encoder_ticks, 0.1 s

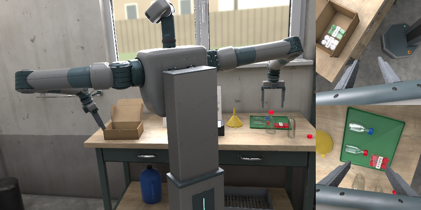R joints 74 114 -100 89 99 -65 10, 186 -812 150, 0 1 -100, -62 -79 -1, 109. L joints 92 64 -112 121 92 -55 -34, 484 264 161, 1 -34 -94, -100 -3 0, 60. Torso joints 878. Base. Camera -1075 592 690, 88 -40 -26, -43 -90 -8
2885,3349,905,3060,3171,1309,2164,109,3100,2774,774,3430,3096,1417,1657,60,878,0,0,2048

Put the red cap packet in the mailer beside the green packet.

2912,3346,808,2980,3207,1371,2120,109,3101,2773,774,3429,3097,1416,1656,60,878,0,0,2048
